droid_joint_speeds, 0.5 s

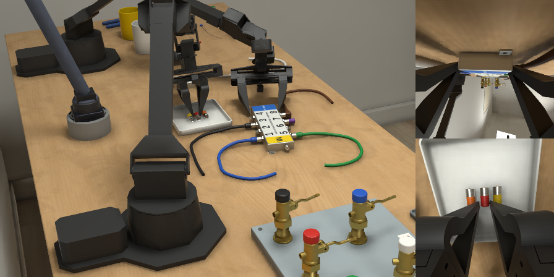R joints 68 40 70 -5 81 -18, 254 -30 16, 1 -21 -98, -100 4 -1, 15. L joints 45 58 52 59 57 -92, 406 -92 19, -26 -77 -58, 95 -32 1, 66. Camera -152 -1491 731, 25 85 -46, 95 -31 -5

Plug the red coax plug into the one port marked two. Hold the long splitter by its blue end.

[0.00, 0.00, 0.00, 0.00, 0.00, 0.00, 0.91, 0.00, 0.00, 0.00, 0.00, 0.00, 0.00, 0.00]
